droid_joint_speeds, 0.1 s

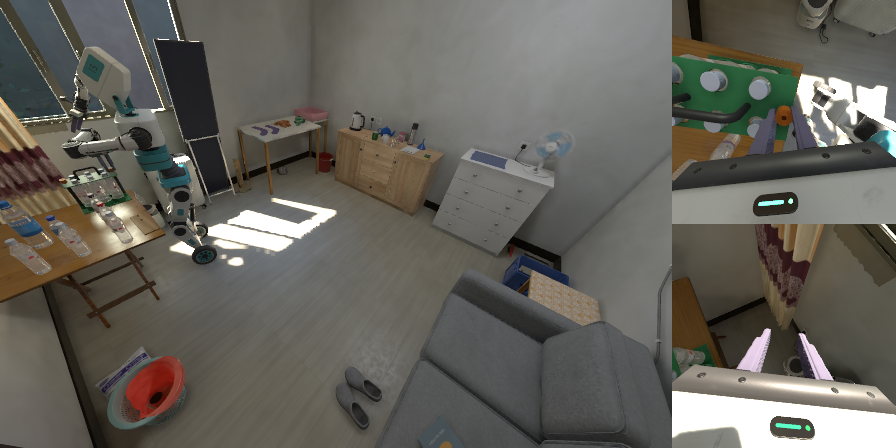R joints 152 -14 130 120 79 39 -76, 461 -465 1108, 54 -19 -82, -33 -94 0, 50. L joints 84 -6 -91 93 -96 90 43, 328 -110 917, 0 0 -100, -83 -56 0, 28. Torso joints 384. Base. Camera -130 2023 1783, -48 -61 -63, -83 56 8

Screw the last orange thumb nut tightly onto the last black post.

[0.01, -0.02, -0.01, -0.01, -0.03, 0.02, 0.04, 0.61, -0.07, 0.01, 0.09, 0.01, -0.07, 0.09, -2.09, 0.99, -0.008, 0.000, 0.000, 0.00]
